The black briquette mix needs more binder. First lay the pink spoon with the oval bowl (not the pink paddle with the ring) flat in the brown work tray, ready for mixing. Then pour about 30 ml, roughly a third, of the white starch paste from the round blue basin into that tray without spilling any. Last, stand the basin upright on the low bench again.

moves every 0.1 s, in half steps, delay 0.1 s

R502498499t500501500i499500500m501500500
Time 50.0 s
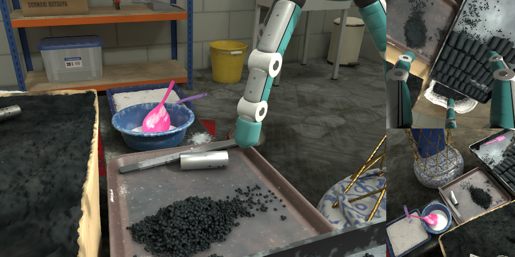C527 R525530325500600500530500405142t500418647i571541647m429541647e559452381

R500500511500502500500t500512500i490494500m510494500
R498506527501506502500e526520507
R494512545501510502500t500510499i491495499m509495499e549538511
R494516561501512504500t500507499i491495499m509495499e559546507
R495520569501514504500t500506500i490495500m510495500e561544513
R491522576501514504500t500505500i490494500m510494500e556542517
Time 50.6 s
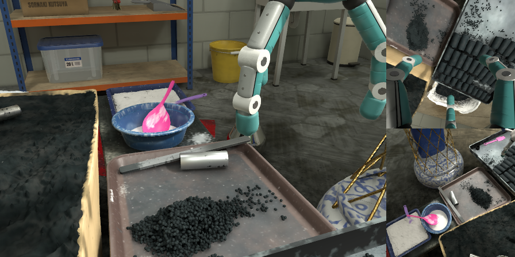C527 R524531330500600500527500404119t500432646i558534647m442534647e565456382

R487528598501518504500t500506500i489494500m511494500
R484534618504524505500t500507500i490494500m510494500
R483540638505528507500t500508500i490494500m510494500
R481540647505530507500t500508500i490494500m510494500e551546542
R483542648507530506500t500509500i490494500m510494500e545542543
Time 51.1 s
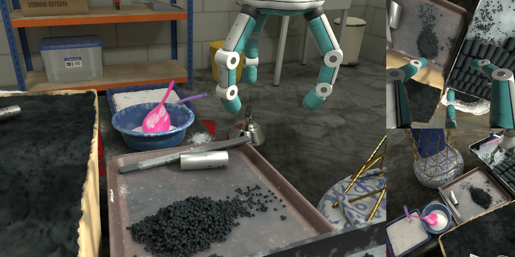C527 R521537349497600500514500401088t500442647i543525647m457525647e577465387

R483540648507530506500t500509500i490494500m510494500
R481542647507530506500t500511500i490494500m510494500
R481540647505528507500t500512500i496497500m504497500
R478540646505530507500t500512500i496497500m504497500
R483540647505528507500t500512500i497498500m503498500
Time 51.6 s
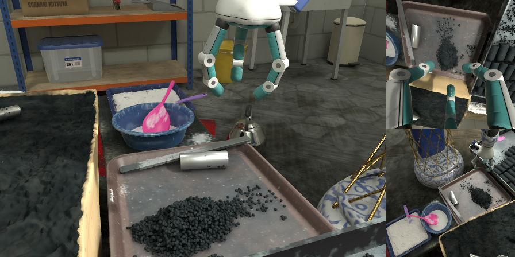C527 R517545378494600503493502400057t500458647i529517647m471517647e583473396

R478538646505530507500t500503499i493496498m507496498e505540556
R480538645505530507500t500512496i480489492m520489492e502536555
R480540645505530507500t500505499i494497498m506497498e497536557
R481540647505530507500t500513496i488494495m512494495e494538561
R480538645505528507500t500497502i511506504m489506504e490538562
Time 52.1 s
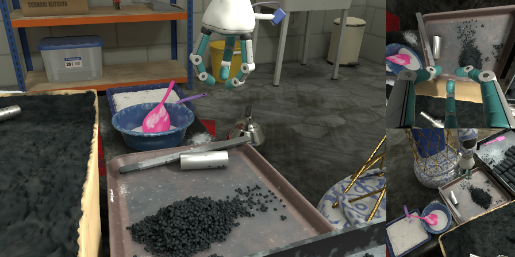C527 R512553406491599506474504404025t500473644i515509642m485509642e585481408

R482540645504528505500m490506504
R484540644504530505500t500493503
R482538645505530507500
R480538645505530507500e479536566
R480538645503530507500e475534568
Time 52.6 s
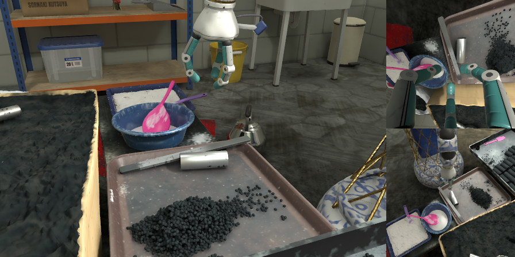C527 R508561435490599510455504411043t500470646i525514646m475515646e582489420

R482538645503530507500e473532569
R483538647502530506500e470532572
R484538644502530506500e469532574
R483538642502528506500e467532575
R483536636505526507500e468528571
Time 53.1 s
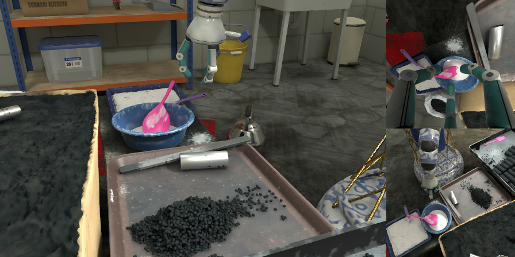C527 R504569463488598514438503422044t500470646i526515646m474515646e576496434

R486532622504524505500
R488524595504520505500
R493518569501514504500
R497508542
R499502520501504502500
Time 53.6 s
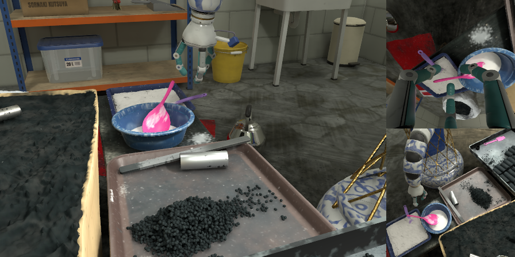C527 R501575486488598518427503432044t500470646i526515646m474515646e570500446

hold
R501498502
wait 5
R503496497
hold
hold
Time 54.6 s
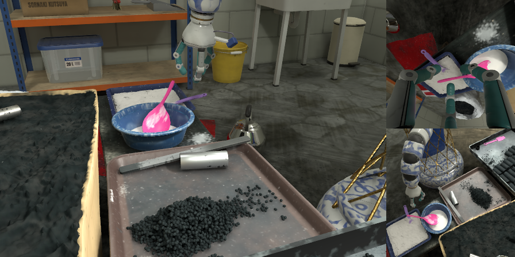C527 R500576489487598518426503433044t500470646i526515646m474515646e569501448

R502498499
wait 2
R496498501501506502500
R492500501501514502500
R484502502501524504500
R477504502502532506500
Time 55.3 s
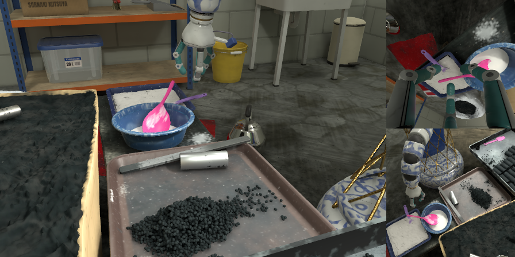C527 R500576489488597519423502436044t500470646i526515646m474515646e569501448

R471506503504540509500
R468506502504544509500
R467506502504548509500
R465504505503550512500
R464506506503550512500
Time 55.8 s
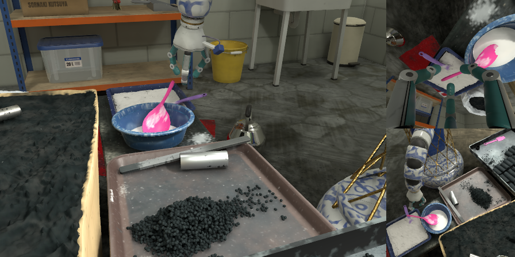C527 R494577490489596524408499460044t500470646i526515646m474515646e564500447

R465508503503550512500
R465506505504550509500
R465506505504550509500
R465506503504550509500
R464504506503550512500
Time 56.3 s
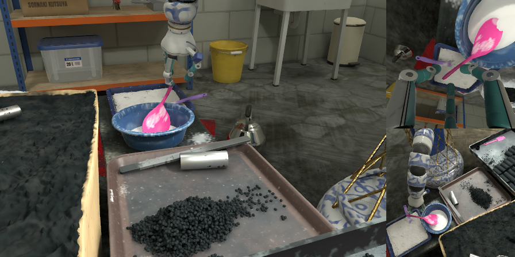C527 R487580491492595530400494493044t500470646i526515646m474515646e556499449

R468508506503546512500
R472516507502542510500
R475532514503532507500
R482548520501522504500
R492556523
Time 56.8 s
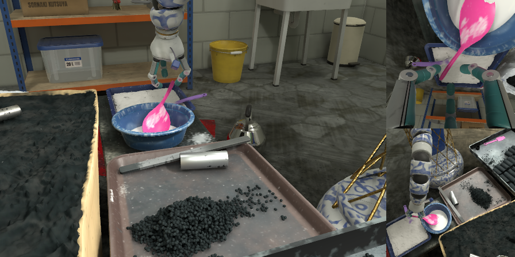C527 R481583492495594534403487521044t500470646i526515646m474515646e547498453

R499550520
R502534510
hold
hold
hold
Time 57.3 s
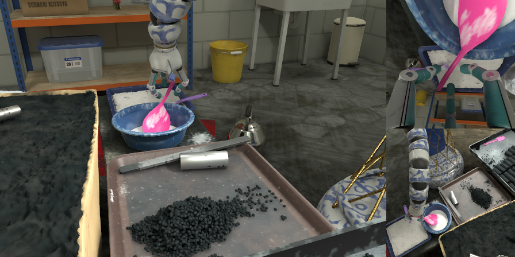C527 R480591495497594535404487525044t500470646i526515646m474515646e543501459

hold
R500498500t500505500i496498500m504498500
R498500501
Rt500505500m504497500
Rt500505500i496498500m504497500
Rt500505500m504497500
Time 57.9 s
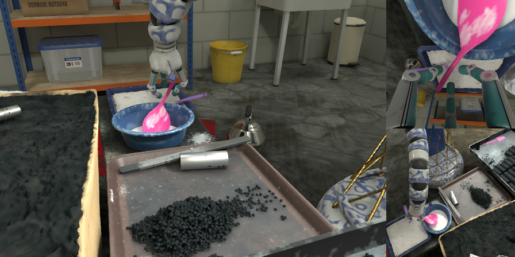C527 R480591496496594534404487525035t500475646i523513646m478513647e543501460

Rt500505500i496498500m504498500
Rt500505500i496498500m504498500
Rt500505500m504498500
Rt500505500i496498500m504498500
Rt500505500i496498500m504498500
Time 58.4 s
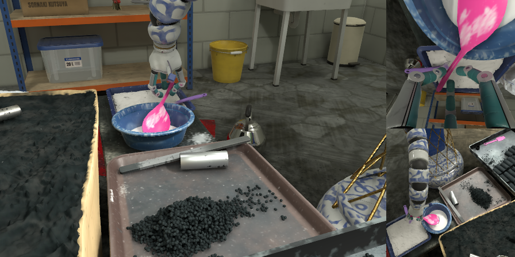C527 R479592496496594534404487525022t500482646i518510646m483510647e543501460

Rt500505500m505497500
Rt500499500i496498500m505497500
Ri496497500m505496499
Rm506496499
Ri496497500m501499499
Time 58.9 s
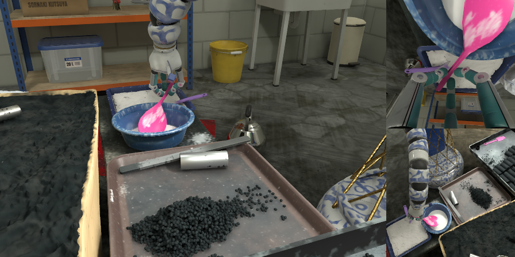C527 R479592496496594534404487524014t500484647i513508647m489507647e543501460

Ri496497500
Ri495497500
Ri495497500
Ri494496499
Rt500505498i494496496m504497498
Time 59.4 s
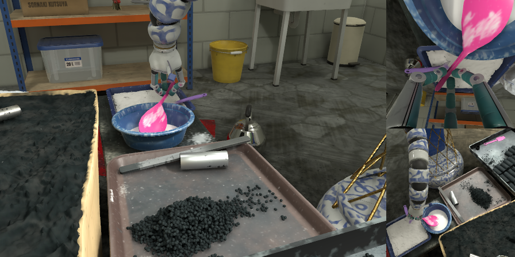C527 R479592496496594534404487524010t500483647i508506648m490506646e543501460

Rt500511495i488492491m512493493
Rt500517492i482489486m518489488
R502496499498500501500t500517491i483488486m517490488
R502490499494500502500m517490488
R503484497489500504500
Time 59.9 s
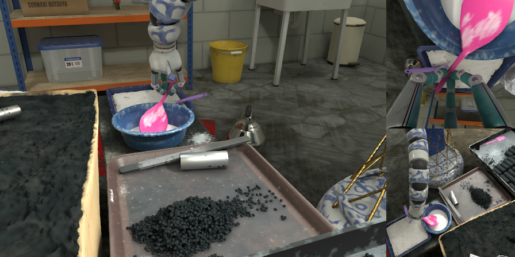C527 R479591496496594534404487525004t500485646i504504646m493505645e543501460

R503474497479500506500i484489488m516490489e512484502
R505466496471500507500e511478506
R505458496462500508500
R509458494461500509500
R505454491459502512500
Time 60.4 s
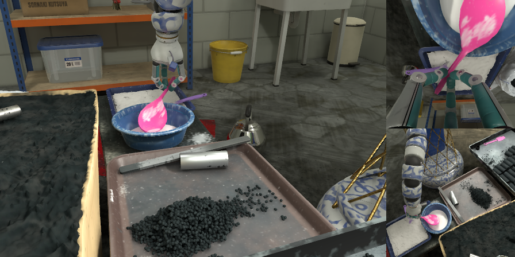C527 R480587495493598520404488526003t500485646i505504645m494505644e546498460

R511456485459504512500
R522468457465516509500
R532480434472528507500
R541494407482538503500
R548500393488544503500e548482408
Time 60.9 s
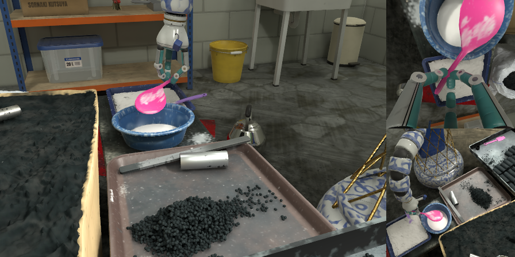C527 R483580489486599496407488535003t500485646i505504646m494504644e549494460

R552506387490548502500
R551506385492548501500
R553508384492550501500
R555508384492550501500
R553506384492550501500
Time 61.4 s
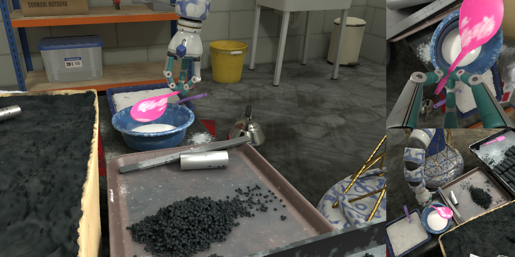C527 R492581467483598493423491563003t500485646i505504646m494504644e559490442

R553506384492548501500
R552506387492548501500e564484423
R549506388492548501500e575500434
R550508388492548501500e585514443
R552510387492548501500e589526452
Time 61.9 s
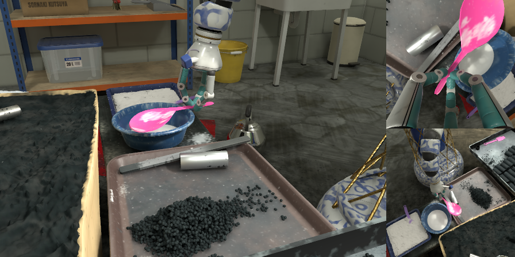C527 R501582445480598494448495585003t500485646i505504646m494504644e572487426

R552516387492546501500e589532463
R552526387493544503500e578526463
R548544397494534502500
R542560410496524501500
R532572429
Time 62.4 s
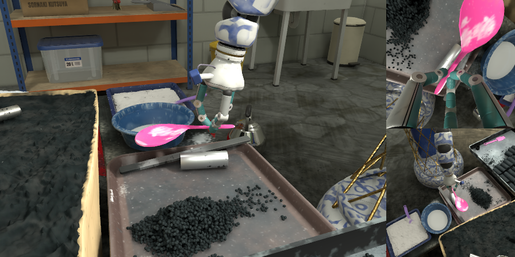C527 R511587424479598495475499597003t500485646i505504646m494504644e587492418

R528578440498506501500
R521570455t500517491i485489489
R517558466
R512536480
R506518489
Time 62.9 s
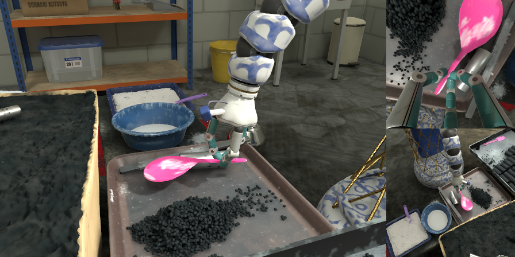C527 R516600412478598497481499598003t500485646i505504646m494505644e590498417

R502506495
hold
hold
hold
hold
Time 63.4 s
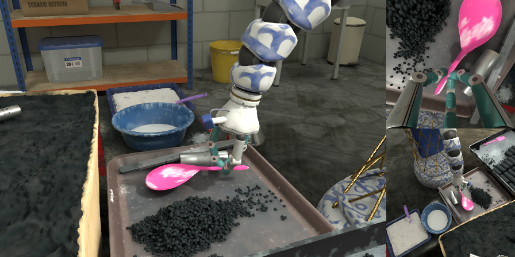C527 R517603411478597496481500598003t500485646i505504646m494505644e590500417

R502512499499500503500
R502524499499502503500
R502534499500502504500
R501534502500502504500
R501524502
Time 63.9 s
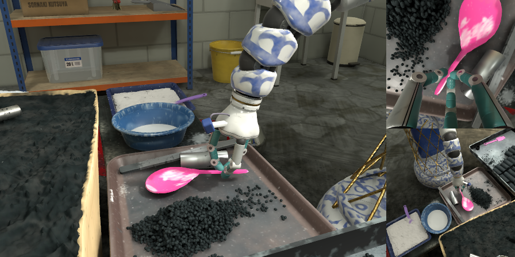C527 R517606411477597496482500598003t500485646i505504646m494505644e590502418

hold
hold
hold
hold
Rt500509496i492494495m508495495
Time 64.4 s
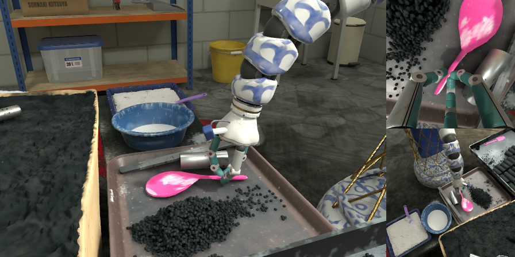C527 R517609411476597496482500598003t500485646i505504646m494505644e589504419

Rt500499500i499500500m501500500
Rt500498500i502501500m498501500
Rt500496500i503502500m497502500
Rt500491499i513507499m490505500
Rt500483499i518509500m484508501
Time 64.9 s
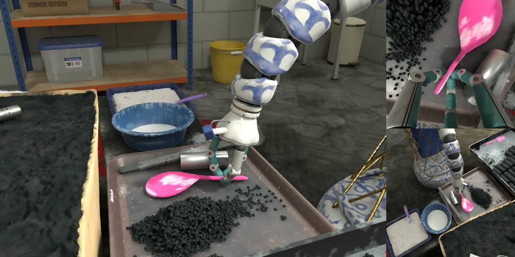C527 R517609411475597496482500598009t500482647i507506646m492506645e589504419

Rt500489500i516508501m485508502
Rt500496501i510505501
R502500499i505502500m493503501
Rm494503501
Rm493503502
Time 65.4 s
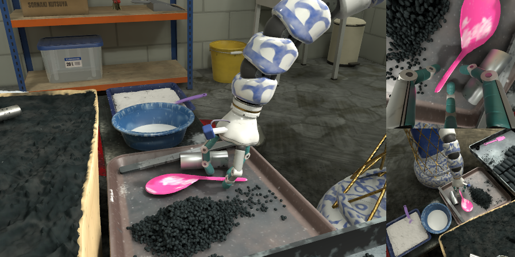C527 R517609411475597496482500598040t500469647i525515647m478513645e589504419

Rm493503502
R502492499m492503502
R502476499501498502500m492504502
R502450499501494502500m492503502
R500422500503490503500m499501500
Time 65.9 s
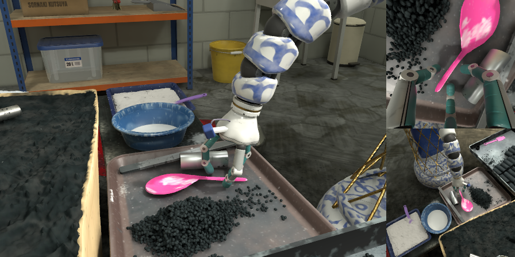C527 R517608411475597496482500598045t500470647i526515646m472516647e590503419

R499408509506484504500m503499499
R500412522510474505500m504498499
R495430536514468508500
R489456549516460509500m502499500
R487476559519458510500e514508518
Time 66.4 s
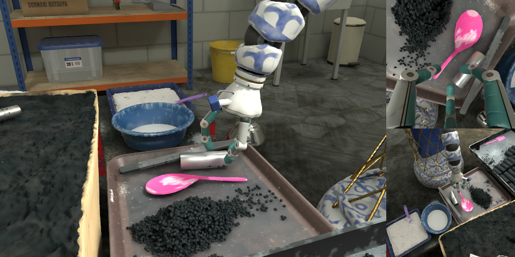C527 R517593413473596495470496595045t500470647i526515646m473515646e595495415

R486490563519454510500
R487494565519454510500
R486496568517454510500
R486496563517454510500
R486496563517454510500
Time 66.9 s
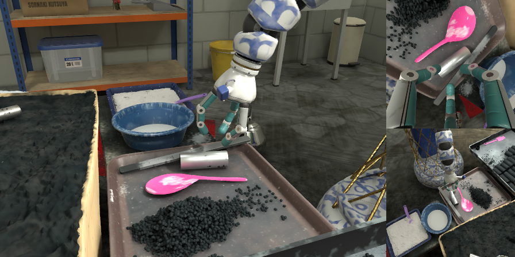C527 R514590425468595497444483581044t500470647i526515646m474515646e598499420

R484494564518454512500
R485494566518454512500
R487496565517454510500
R488498563517454510500
R488496563517454510500
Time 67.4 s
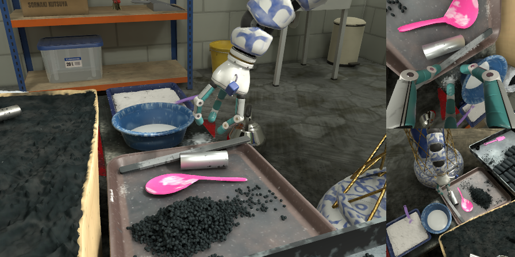C527 R511589438462592497424471558044t500470647i526515646m474515646e601506432

R486496563517454510500
R484494564517454510500
R484496564517454510500
R486496563517454510500
R487496565515454511500
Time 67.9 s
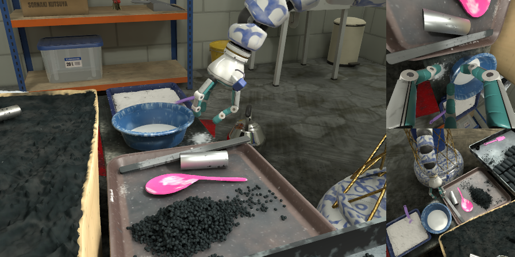C527 R508589450457590494412460528044t500470647i526515646m474515646e603514449

R489496565515454511500
R487496565517454510500
R488496563517456510500
R489496558514460509500
R491496549512466508500
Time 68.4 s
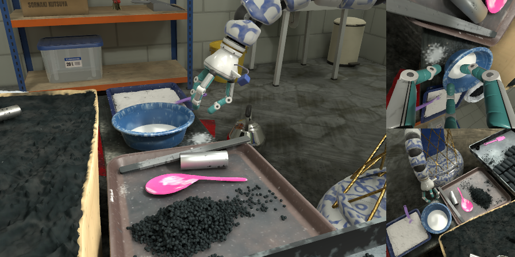C527 R505588463453588489412453495044t500470647i526515646m474515646e604518469

R493498537509474507500
R495498526508482503500
hold
hold
hold
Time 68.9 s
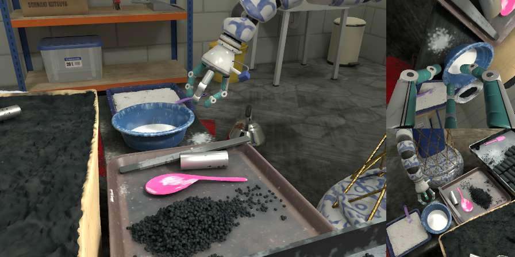C527 R503588470452587487416450477044t500470647i526515646m474515646e603518482

hold
hold
R493512498
R485528495
R474544493
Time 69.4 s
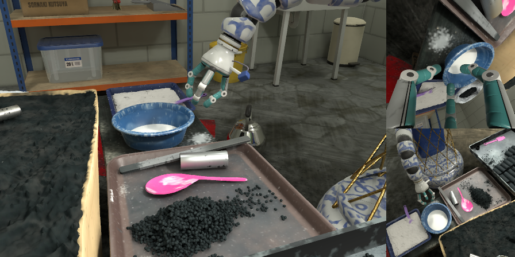C527 R503588470452587487416450477044t500470647i526515646m474515646e603518482

R468554491
R466558490
R466560490
R468552491
R476544492
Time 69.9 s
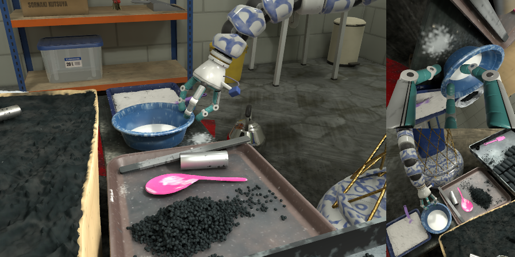C527 R497599469452587486416450477044t500470647i526515646m474515646e595521481

R485528495
R494514496
hold
hold
hold
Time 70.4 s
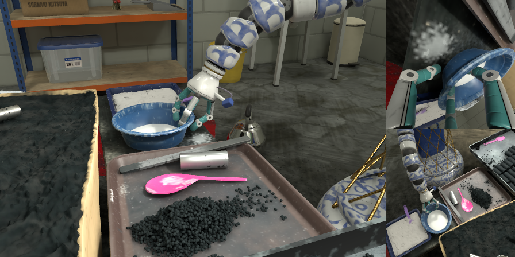C527 R494605468452587487416451477044t500470647i526515646m474515646e591522480

hold
Rt500506499i496498500m504498500
hold
Rt500506499m504498500
Rt500505500i496498500m504498500
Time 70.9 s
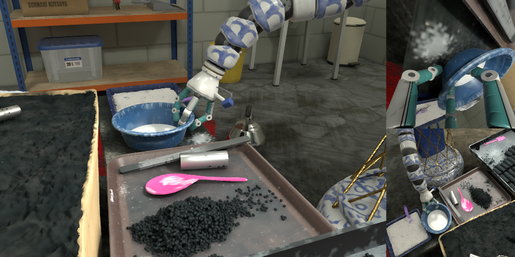C527 R494605468452587487416451477037t500474647i524514646m477514646e591522480

Rt500504500i496498500m504498500
Rt500504500i496498500m504498500
Rt500504500i496498500m504497500
Rt500504500i496498500m504497500
Rt500504500i496498500m504497500
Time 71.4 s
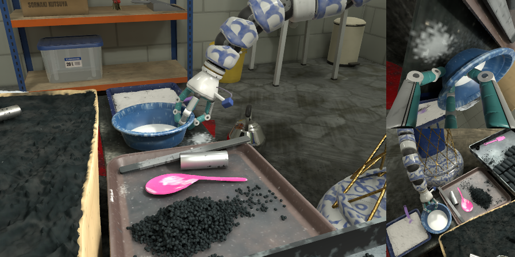C527 R494605468452587487416451477025t500481646i518511646m482511646e590522480

Rt500504500i496497500m504498500
Rt500504500i496497500m504498500
Rt500499500i496497500m504498500
Ri496498500m504498500
Ri496498500m504497500
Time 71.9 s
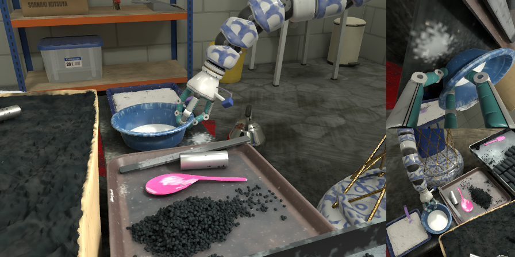C527 R494605468452587487416451477013t500485647i513507647m487507647e590522480

Ri496498500m504497500
Ri496497500m505497500
Ri495497500m505497500
Ri495497500m505497500
Rt500506498i492495495m508496495
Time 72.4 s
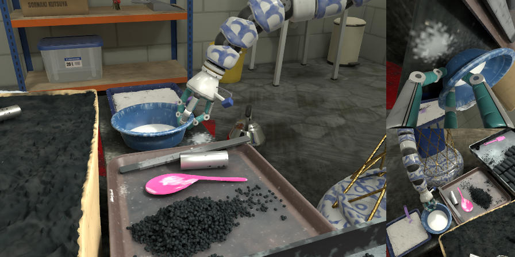C527 R494605468452587487416450477007t500483646i508505647m493504647e590522480

Rt500518491i478487483m522488483
Rt500501500i496498498m504499498
Rt500510495i483491489m517492489
Rt500520488i471484476m529485476
Rt500527482i464480465m536481465
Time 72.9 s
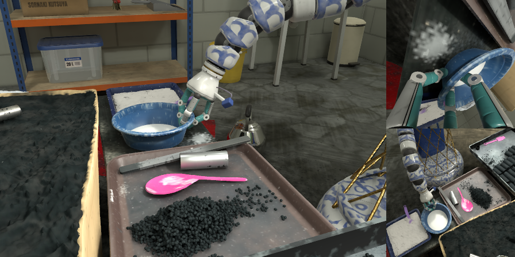C527 R494605468452587487416451477002t500485646i506502647m495502647e590522480

hold
hold
R501482497
R502466495i466482466
R503440492
